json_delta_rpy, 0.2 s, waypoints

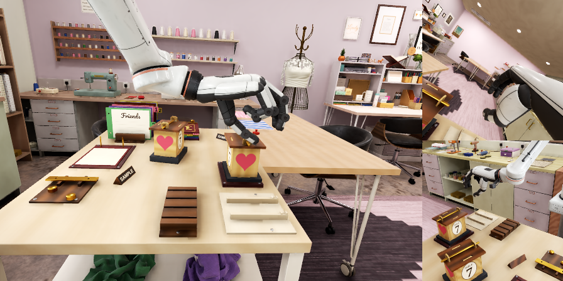R 558 -392 1050, 2 -61 -80, 1 -80 61, 44, tips 21 34 176, 33 99 178, 9 100 178, -14 57 94, -30 55 85. Base. Camera 14 -219 1194, 95 -8 -31, -6 -100 5

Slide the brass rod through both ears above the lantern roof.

{"done": true}
